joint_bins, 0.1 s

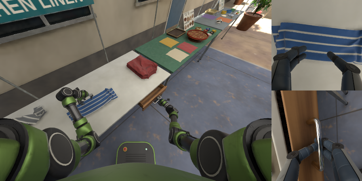R joints 21 11 45 110 -61 44, 619 -247 695, 67 35 -65, -49 -45 -75, 0, tips 0 0 138, 12 2 145, -12 -1 143. L joints 35 9 108 39 -100 101, 501 438 899, 15 14 -98, 62 -78 -2, 55, tips 0 37 146, 12 -35 147, -12 -35 146. Torso joints 625. Base. Head 0 55. Camera 108 0 1620, 57 0 -82, 0 -100 0

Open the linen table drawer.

131 126 131 126 126 130 0 128 128 128 128 128 128 128 128 128 128 128 128 128 128 128 111 128 128 128 128 128 128 128 128 128 128 128 128 128 128 128
